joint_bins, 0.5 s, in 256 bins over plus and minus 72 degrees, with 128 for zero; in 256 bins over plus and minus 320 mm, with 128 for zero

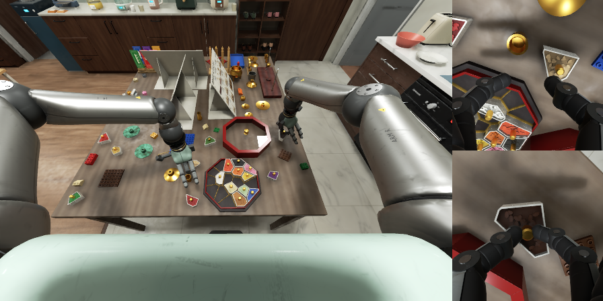R joints 87 21 -124 46 -61 9 -100, 701 -333 77, 12 -18 -98, -74 -67 4, 8, tips 0 -14 144, 23 91 138, 0 12 147, -23 92 138. L joints 92 38 -113 111 -69 -4 0, 460 176 113, -2 -2 -100, 95 32 -3, 35, tips 0 27 145, 23 -100 132, 0 -26 147, -23 -98 133. Torso joints 792. Base. Head 0 56. Camera 129 0 726, 56 0 -83, 0 -100 0

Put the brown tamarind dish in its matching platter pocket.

140 140 141 179 112 110 162 0 128 128 128 128 124 130 128 128 128 128 126 129 130 168 125 136 127 124 117 73 128 128 128 128 128 128 128 128 128 128 129 129 128 128 128 128 128 128
